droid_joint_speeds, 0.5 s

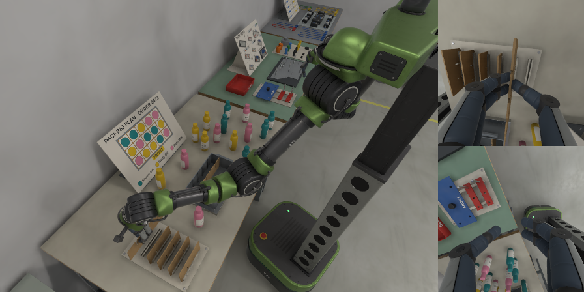R joints 35 8 128 24 -102 154, 441 -420 249, 0 0 -100, -100 -6 0, 34, tips 0 -26 145, 12 25 147, -12 25 147. L joints 72 35 68 27 -80 129, 313 799 138, -8 -2 -100, 94 34 -8, 0, tips 0 7 144, 12 -7 146, -12 -7 147. Torso joints 694. Base. Camera -145 913 1018, 48 -51 -71, -69 -72 4

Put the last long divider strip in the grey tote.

[0.00, 0.00, 0.00, 0.00, 0.00, 0.00, 0.73, 0.000, 0.000, 0.000, 0.000, 0.000, 0.000, 0.000, 0.000, 0.000, -0.18, -0.52, 0.88, -0.08, -0.26, 0.31, 1.00, 0.000, 0.000, 0.000, 0.000, 0.000, 0.000, 0.000, 0.000, 0.000, 0.000, 0.000, 0.000, 0.000]
